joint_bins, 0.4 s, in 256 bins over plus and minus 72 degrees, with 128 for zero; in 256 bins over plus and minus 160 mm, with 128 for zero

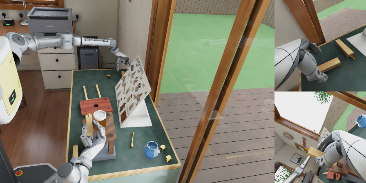R joints -5 50 -4 126 141 -36 18, 442 -173 234, -23 94 26, 97 24 0, 18, tips 16 33 134, 25 67 135, 6 68 135, -12 46 60. L joints 45 64 -42 52 99 -48 -12, 722 606 59, 1 -26 -97, -100 0 -1, 73, tips 11 -6 134, 26 -95 136, 7 -95 135, -11 -43 71. Torso joints 723. Base. Camera 452 -827 866, 22 79 -57, 97 -21 9

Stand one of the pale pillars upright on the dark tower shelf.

127 128 128 129 127 130 128 10 128 128 129 128 128 128 128 128 128 128 128 128 128 128 128 128 128 128 128 163 129 124 128 128 131 128 128 132 128 128 128 128 128 128 128 128
